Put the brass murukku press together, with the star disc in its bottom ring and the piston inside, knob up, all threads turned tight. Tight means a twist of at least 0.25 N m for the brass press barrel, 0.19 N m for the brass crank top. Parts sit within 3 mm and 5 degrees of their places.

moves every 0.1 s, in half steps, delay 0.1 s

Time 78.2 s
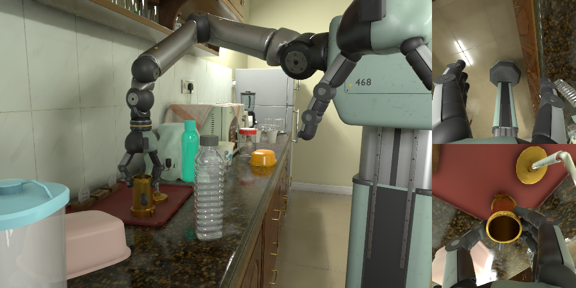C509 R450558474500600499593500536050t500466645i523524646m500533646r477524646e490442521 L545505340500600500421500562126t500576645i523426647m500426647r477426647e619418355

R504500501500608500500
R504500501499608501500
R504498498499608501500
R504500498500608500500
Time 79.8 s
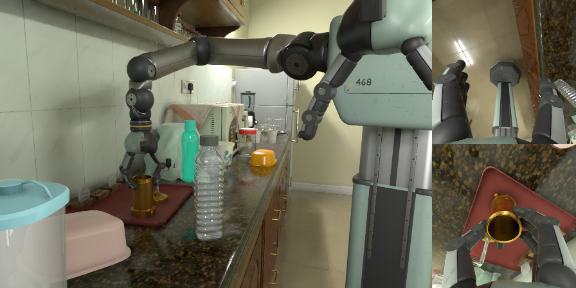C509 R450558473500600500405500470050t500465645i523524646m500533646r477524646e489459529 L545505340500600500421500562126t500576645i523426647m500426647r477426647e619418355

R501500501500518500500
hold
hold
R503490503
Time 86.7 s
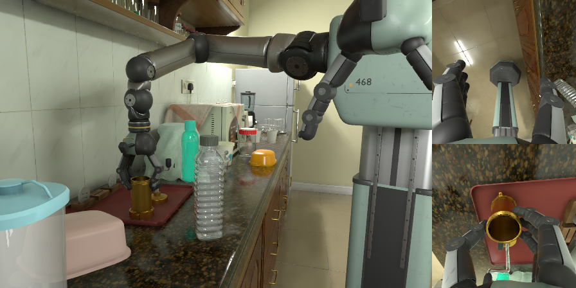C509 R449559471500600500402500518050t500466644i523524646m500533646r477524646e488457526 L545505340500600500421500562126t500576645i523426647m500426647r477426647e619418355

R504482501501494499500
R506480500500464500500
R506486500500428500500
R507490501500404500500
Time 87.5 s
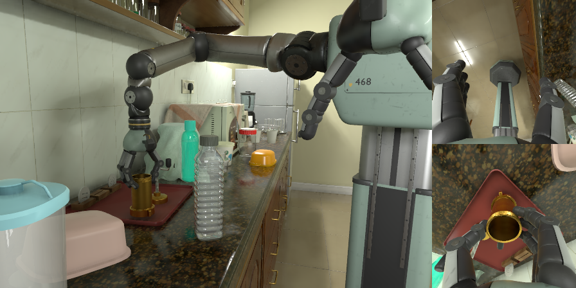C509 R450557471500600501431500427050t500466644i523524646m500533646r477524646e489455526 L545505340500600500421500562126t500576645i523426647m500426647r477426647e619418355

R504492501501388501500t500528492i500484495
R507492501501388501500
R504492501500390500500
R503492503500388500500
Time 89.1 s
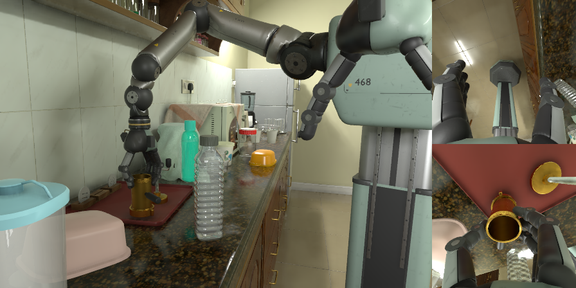C509 R450557471501600499546500589050t500465645i523524646m500533646r477524646e490432511 L545505340500600500421500562126t500576645i523426647m500426647r477426647e619418355

R503492500499390501500
R504492501499390501500
R504492501500392500500
R501492501500398500500
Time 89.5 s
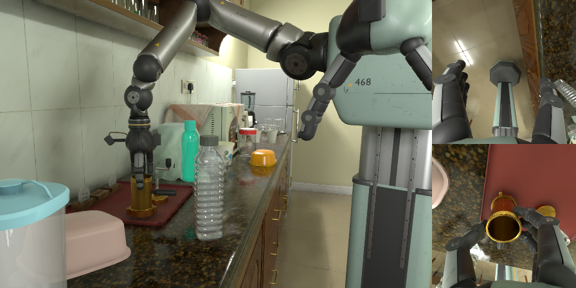C509 R450557471500600500475501597050t500465645i523524646m500533646r477524646e490428506 L545505339500600500421500562126t500576645i523426647m500426647r477426647e619418355

R503496500500412500500
R503504500500448500500
R503512500500490500500
R501508501500536500500
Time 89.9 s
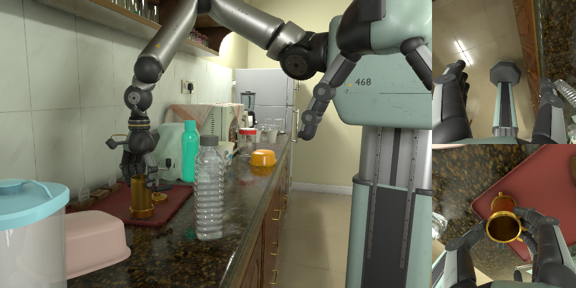C509 R450558471501600500423500564050t500465645i523524646m500533646r477524646e491425498 L545505339500600500421500562126t500576645i523426647m500426647r477426647e619418355

R503502503500574500500
R503502503500596500500
R503502503500608500500
R504502501500614500500
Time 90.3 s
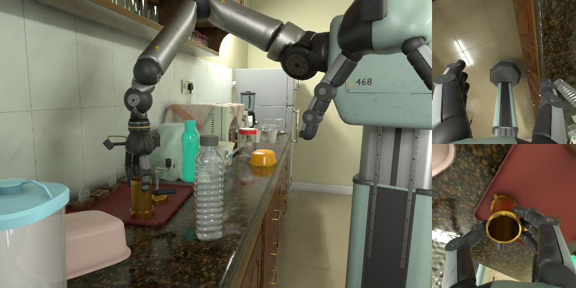C509 R450559471501600500469501595050t500465645i523524646m500533646r477524646e489430506 L545505340500600500421500562126t500576645i523426647m500426647r477426647e619418355

R504502501500614500500
R504502501500614500500
R504502501500614500500
R504502501500614500500
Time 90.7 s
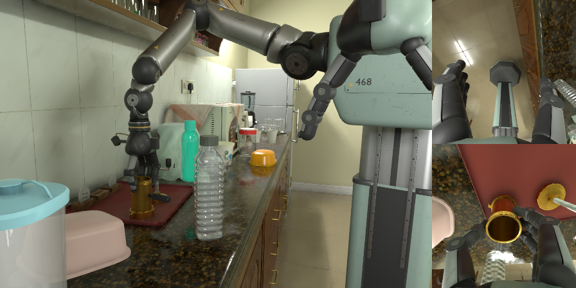C509 R450559471500600499551501586050t500465645i523524646m500533646r477524646e489436514 L545505340500600500421500562126t500576645i523426647m500426647r477426647e619418355

R504502501500614500500
R504502501500614500500
R504502501500614500500
R504502501500614500500
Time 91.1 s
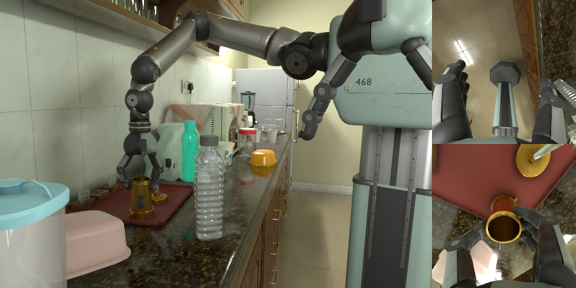C509 R450559471500600499596501529050t500465645i523524646m500533646r477524646e489442519 L545505340500600500421500562126t500576645i523426647m500426647r477426647e619418355

R504502501500612500500
R504502501500614500500
R504502501500614500500
R504502501500614500500
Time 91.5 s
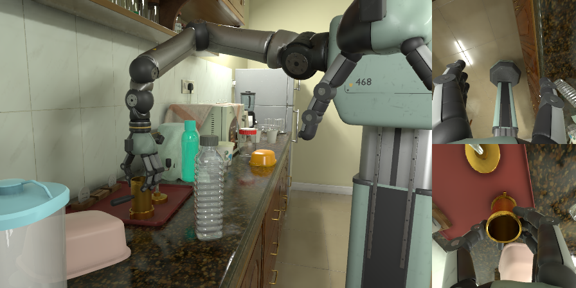C509 R450559471499600500585501448050t500465645i523524646m500533646r477524646e488449523 L545505340500600500421500562126t500576645i523426647m500426647r477426647e619418355

R504502501500614500500
R504502501500614500500
R504502501500612500500
R504502501500614500500
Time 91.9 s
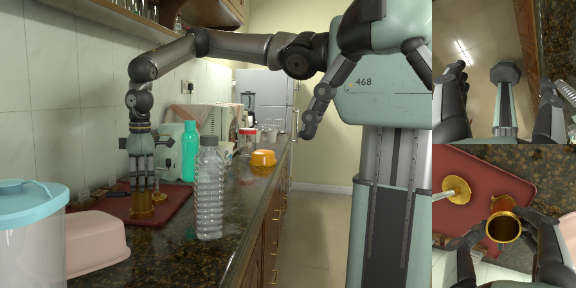C509 R450559471499600500506500400050t500465645i523524646m500533646r477524646e488454525 L545505340500600500421500562126t500576645i523426647m500426647r477426647e619418355

R504502501500612500500
R504502501500614500500
R504502501500616500500
R504502501500614500500
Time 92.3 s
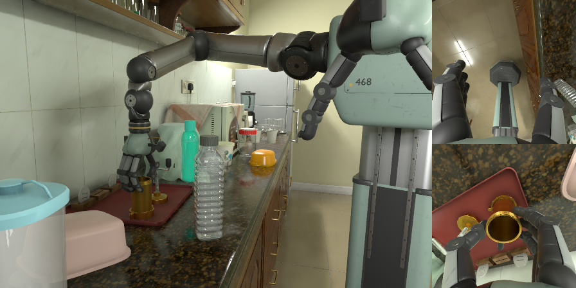C509 R449559471500600501430500429050t500465645i523523646m500533646r477524646e488456525 L545505340500600500421500562126t500576645i523426647m500426647r477426647e619418355

R504502501500612500500
R504502501500602500500
R504502501500590500500
R506502503500554500500
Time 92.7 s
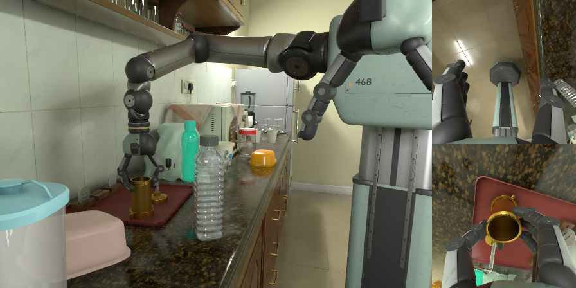C509 R449559471500600501400500493050t500465645i523523646m500533646r477524646e488457526 L545505340500600500421500562126t500576645i523426647m500426647r477426647e619418355

hold
hold
hold
R504490501
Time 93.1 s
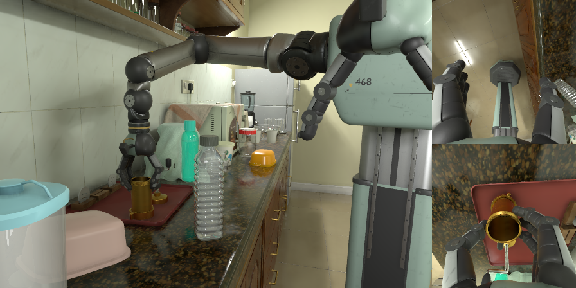C509 R449559471500600500401500516050t500465645i523524646m500533646r477524646e488458526 L545505340500600500421500562126t500576645i523426647m500426647r477426647e619418355

R504480501500496500500
R506480500500466500500
R506486500500432500500
R507490501500410500500e497492492
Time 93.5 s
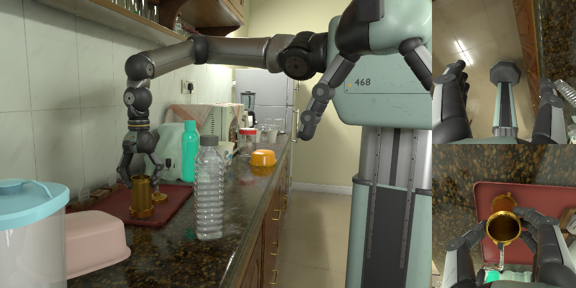C509 R449558471500600500400500498050t500465645i523524646m500533646r477524646e489458527 L545505340500600500421500562126t500576645i523426647m500426647r477426647e619418355

R504492501500396500500e498492496
R504494501500392500500e497492492
R503494503501392501500
R503492500501392501500
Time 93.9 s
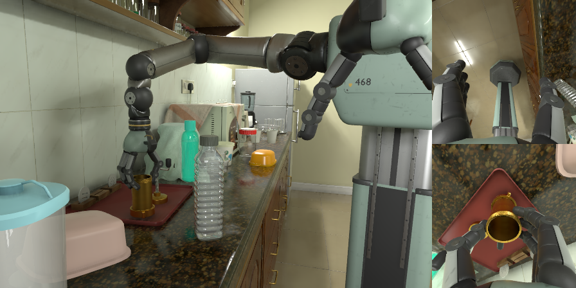C509 R450558471500600501438500422050t500465645i523524646m500533646r477524646e489457527 L545505340500600500421500562126t500576645i523426647m500426647r477426647e619418355

R503492500500394500500
R504492501500394500500
R506492503500394500500
R504492501500394500500
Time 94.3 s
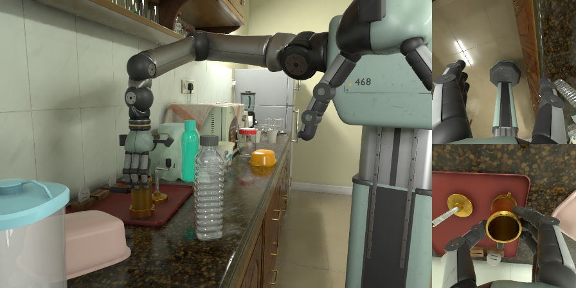C509 R450557471499600500504500400050t500465645i523524646m500533646r477524646e489455526 L545505339500600500421500562126t500576645i523426647m500426647r477426647e619418355

R503492503500394500500
R504492501499394501500
R504494501499394501500
R503494503501392501500
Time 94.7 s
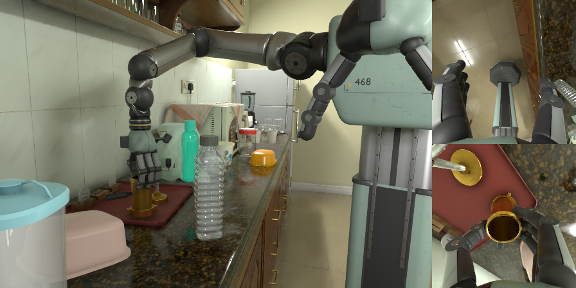C509 R450557471499600499581500442050t500465645i523524646m500533646r477524646e489451525 L545505340500600500421500562126t500576645i523426647m500426647r477426647e619418355

R503492503501396501500
R504492501500394500500e498480484
R504492501500392500500e498480484
R504492501499394501500e500472480
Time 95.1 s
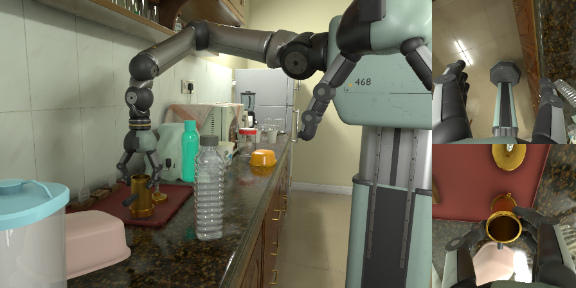C509 R450557471500600500598500519050t500465645i523524646m500533646r477524646e489446523 L545505339500600500421500562126t500576645i523426647m500426647r477426647e619418355

R503492500499396501500
R504492501500404500500
R504496501500418500500
R503512500500452500500
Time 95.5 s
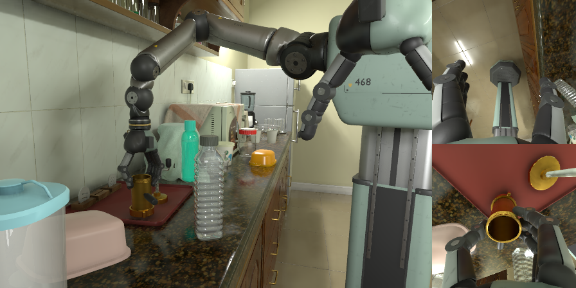C509 R450557471500600500566500575050t500465645i523524646m500533646r477524646e489441519 L545505340500600500421500562126t500576645i523426647m500426647r477426647e619418355

R501526501500490500500
R503518503500534500500
R504516501497572500500t500528491i500486496m500484497r500486496
R504516501499598499500
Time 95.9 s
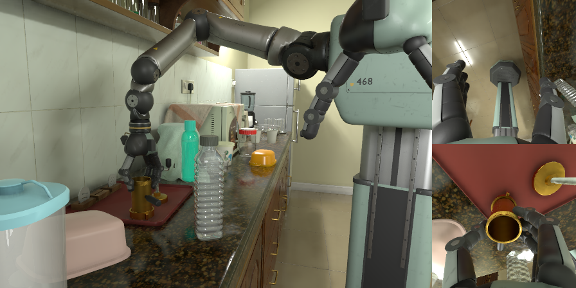C509 R450559471499600499569501572050t500465645i523524646m500533646r477524646e488441517 L546505340500600500421500562126t500576645i523426647m500426647r477426647e619418355

R504516501499608499500
R506516503500612500500
R506516503500616500500
R506516503499614499500
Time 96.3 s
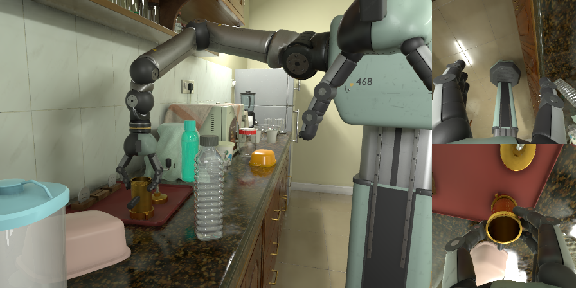C509 R450560471499600499600501501050t500466644i523524646m500533646r477524646e488448522 L545505340500600500421500562126t500576645i523426647m500426647r477426647e619418355

R504516501499612499500
R504516501500612500500
R504516501500612500500
R504516501500614500500
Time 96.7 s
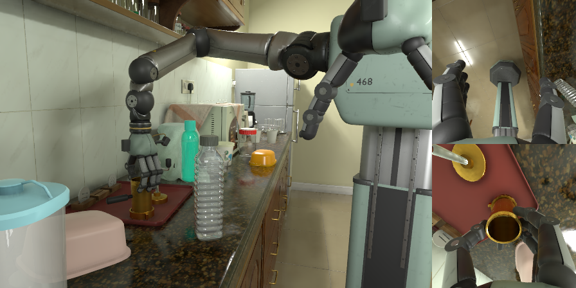C509 R450560471499600500568501426050t500465644i523524646m500533646r477524646e488453524 L545505340500600500421500562126t500576645i523426647m500426647r477426647e619418355

R504514501500614500500
R506514503499614499500
R506516503499612499500
R506514503500614500500
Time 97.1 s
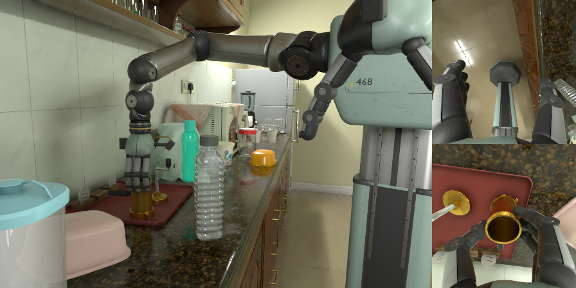C509 R450560471499600500491500400050t500465644i523523646m500533646r477524646e488456525 L545505340500600500421500562126t500576645i523426647m500426647r477426647e619418355

R506514503500614500500e496512493
R504514504501606499500e497510497
R504514507501590499500
R504514510500556500500
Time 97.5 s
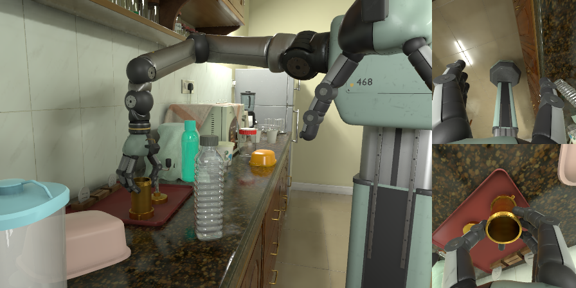C509 R449560470499600501420500440050t500465644i523523646m500533646r477524646e488458525 L545505339500600500421500562126t500576645i523426647m500426647r477426647e619418355

hold
R507514510501510499500
hold
hold
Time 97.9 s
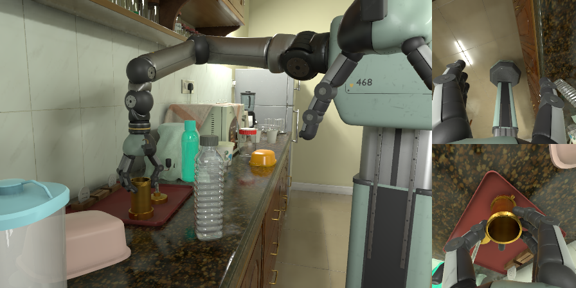C509 R449560470499600500415499448050t500465644i523523646m500533646r477524646e488459526 L545505340500600500421500562126t500576645i523426647m500426647r477426647e619418355

R507504510
R507500510501504499500t500522494i500490497m500488498r500489497
R506500508t500507499i500496499m500496499r500496499
Rt500499500i500499500m500500499r500501500
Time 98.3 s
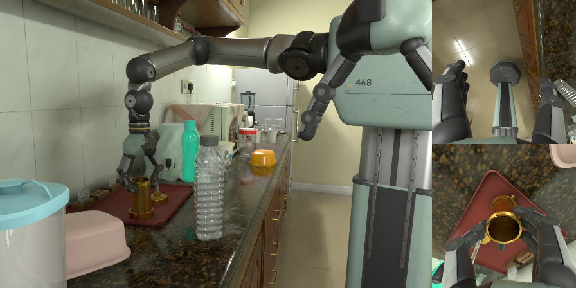C509 R449560470499600500415499448051t500465644i523524646m500534646r477525646e488459527 L545505340500600500421500562126t500576645i523426647m500426647r477426647e619418355

R507500507i500499500m500501500
Rt500499500i500500499
Rt500499500r500501500
Rt500497500i500502500m500502500r500502500
Rt500493500i500509500m500506500r500509500
Rt500491500i500518500m500510500r500517499
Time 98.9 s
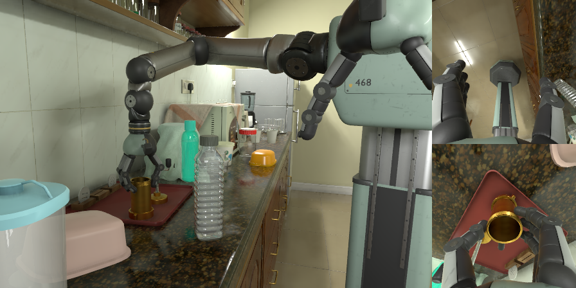C509 R449560470499600500414499448057t500462644i523527646m500537646r477528646e488459527 L545505340500600500421500562126t500576645i523426647m500426647r477426647e619418355

Ri500519500m500508500r500516500
Rt500497500i500511500m500503500r500508500
Ri500502500m500499500
Rt500501500m500497500
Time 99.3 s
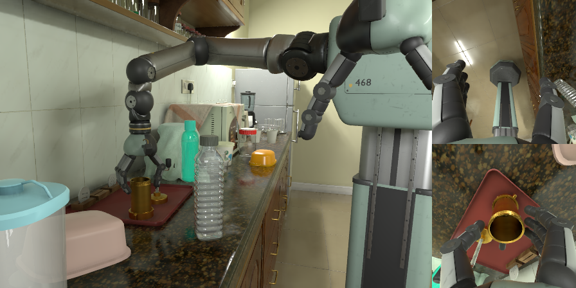C509 R450560471499600501414500449071t500455644i523544646m500544646r477543646e488459527 L545505340500600500421500562126t500576645i523426647m500426647r477426647e619418355

hold
hold
R504478501t500502500i500498500m500498500r500498500
R504458504500492500500t500506500i500494500m500495500r500494500
R509456514500464500500t500509500i500491500m500492500r500491500e510502521
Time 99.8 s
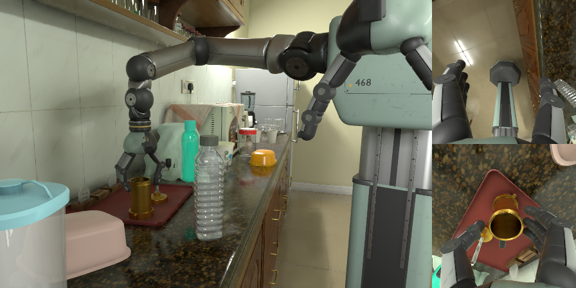C509 R450556471499600501415500447066t500457644i523541646m500541646r477541646e489460528 L545505339500600500421500562126t500576645i523426647m500426647r477426647e619418355

R515468522499442501500t500511500i500489500m500490500r500489500
R515480519499450501500t500512500i500489500m500499500r500489500
R512490517500472500500t500501500i500501500m500499500r500501500
R509494508501484499500t500502500i500499500m500498500r500501500e503488500
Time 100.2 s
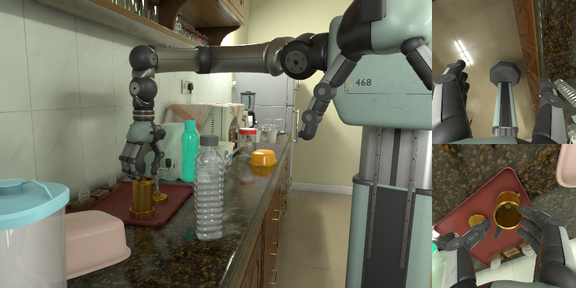C509 R451551474498600499436498423051t500468644i523533646m500537647r477530646e492466533 L545505340500600500421500562126t500576645i523426647m500426647r477426647e619418355

R507496507501486501500i500499500m500498500e500464497 Le494500500
R507494510501486501500t500504500i500495500m500494500r500497500
R507490513499486501500t500505500i500495500m500495500r500496500
R509492517500486500500t500500501i500499500m500499500r500499500
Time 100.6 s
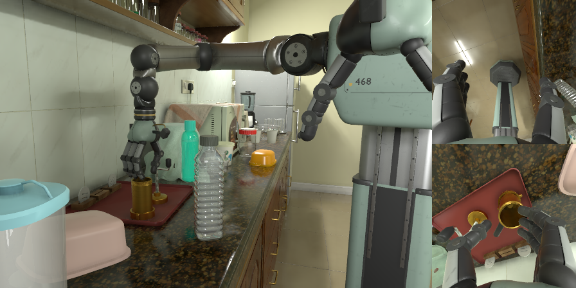C509 R452550474498600499445498417048t500469645i523532646m500534647r477531646e492464534 L545505339500600500421500562126t500576645i523426647m500426647r477426647e619418354

R510496515500486500500t500502500i500498500m500497500r500497500
R509496508500486500500t500503500i500495500m500495500r500495500
R507494507500486500500i500495500
R507496507499486499500i500496500m500495500
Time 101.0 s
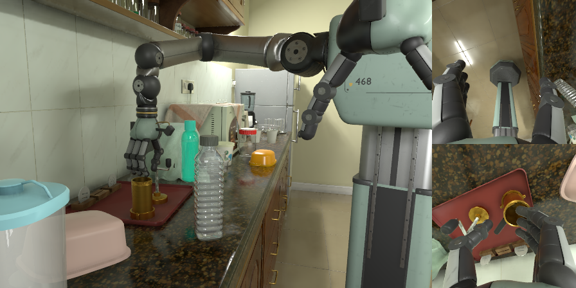C509 R453549477498600499454498411041t500471645i523528646m500530647r477527646e494455535 L545505340500600500421500562126t500576645i523426647m500426647r477426647e619418355

R506494508499484501500t500506499i500498500m500497500r500498500
R509494508499486501500t500515495i500493498m500492498r500493498
R509494508500486500500t500500501i500500501m500499500r500501500
R510490515500472500500t500496501m500499500r500501500
